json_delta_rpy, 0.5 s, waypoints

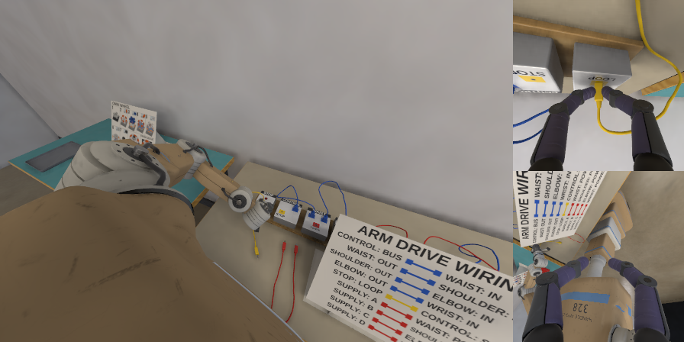R 314 -300 1280, -20 36 -91, -57 -80 -19, 28, tips 0 -23 146, 0 22 146. L 379 391 895, 55 46 -70, -64 76 -1, 5, tips 0 12 145, 0 -10 146. Base. Head 50 44. Camera 64 60 1526, 47 56 -69, 77 -64 0

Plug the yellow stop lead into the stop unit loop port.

{"right": {"position": {"x": 1.5, "y": 1.5, "z": 0.1}, "rotation": {"roll": -0.1, "pitch": 0.1, "yaw": 0.0}, "grip": 0.22, "thumb": {"thumb_x": 0.0, "thumb_y": 0.1, "thumb_z": 0.0}}, "left": {"position": {"x": -0.2, "y": -0.8, "z": -2.2}, "rotation": {"roll": -0.2, "pitch": 0.6, "yaw": -0.3}, "grip": 0.00, "thumb": {"thumb_x": 0.0, "thumb_y": -32.1, "thumb_z": -20.2}, "index": {"index_x": 0.0, "index_y": 45.0, "index_z": -34.5}}, "base": {"forward": 0.1, "left": 0.0, "turn_left": 0.0}, "head": {"pan": -0.2, "tilt": 0.0}}
